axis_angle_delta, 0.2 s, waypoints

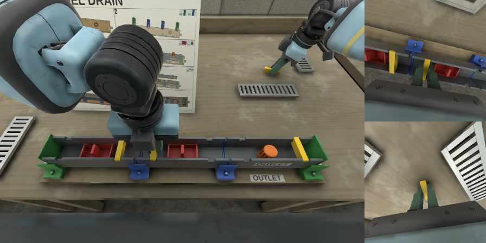R 705 -339 16, 12 23 -97, -88 47 0, 11. L 360 62 83, 0 0 -100, 0 -100 0, 11. Base. Head 0 56. Camera 206 0 412, 56 0 -83, 0 -100 0

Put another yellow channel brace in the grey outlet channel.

right position: 0.0 0.0 0.0; gripper: 0.7
left position: 0.0 0.0 -0.5; gripper: 0.7
head: -0.2 0.0
